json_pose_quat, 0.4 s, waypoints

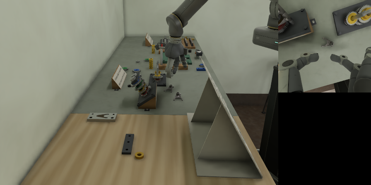R 537 -191 99, 2 -9 -100, -69 -72 5, 33, tips 0 -29 158, 30 125 157, 0 27 160, -30 125 157. Base. Camera 1104 1016 552, -28 -88 -38, -95 31 -3
{"arm": {"position": [0.537, -0.191, 0.099], "rotation": [0.037, 0.928, -0.369, 0.024], "gripper": 0.033, "thumb": [0.000, -0.029, 0.158], "index": [0.030, 0.125, 0.157], "middle": [0.000, 0.027, 0.160], "ring": [-0.030, 0.125, 0.157]}, "base": [0.000, 0.000, 0.000]}

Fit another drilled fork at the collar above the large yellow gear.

{"arm": {"position": [0.535, -0.130, 0.048], "rotation": [0.054, 0.812, -0.581, 0.020], "middle": [0.000, 0.028, 0.161], "ring": [-0.030, 0.124, 0.157]}}
